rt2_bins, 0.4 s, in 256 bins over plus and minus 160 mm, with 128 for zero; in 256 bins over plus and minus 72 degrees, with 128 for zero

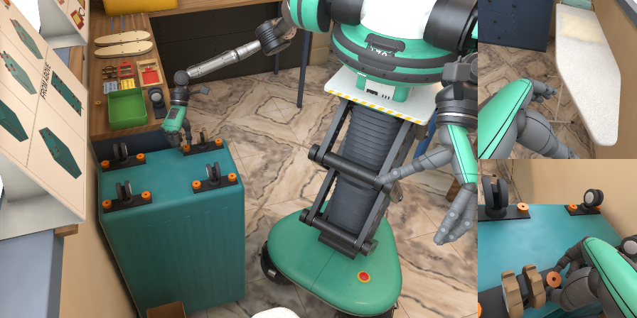R 289 -503 732, -3 24 -97, 99 14 0, 12, tips 15 27 125, 15 65 125, 6 43 74, -10 40 66, -21 39 59. L 483 211 1109, 59 -40 -70, -36 -91 21, 96, tips 15 12 123, 21 -106 124, 4 -106 125, -13 -107 122, -28 -104 102. Base. Camera 944 232 1568, -58 -45 -68, -60 80 -2

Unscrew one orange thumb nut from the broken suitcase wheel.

0 129 129 128 128 129 152 255 128 137 126 128 123 126 128 128 126 128 128 126 128 128 127 128 128 128 128 128 128 0 128 128 128 128 128 128 128 128 128 128 128 128 128 128 128 128 128 128
